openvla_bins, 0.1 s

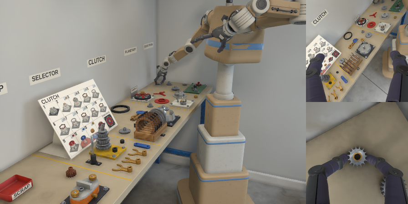R 50 -168 2458, -27 70 66, 82 -19 54, 33, tips 0 -24 146, 0 25 146. L 248 -258 1276, -44 27 86, 90 20 39, 126, tips 0 75 146, 0 -74 147. Base. Camera 1511, 0 -95 -32

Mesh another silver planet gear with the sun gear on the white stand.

128 123 126 128 128 128 37 128 128 128 128 128 128 128 128 128 128 128 128 255 128 128 128 128 128 128 128 128 128
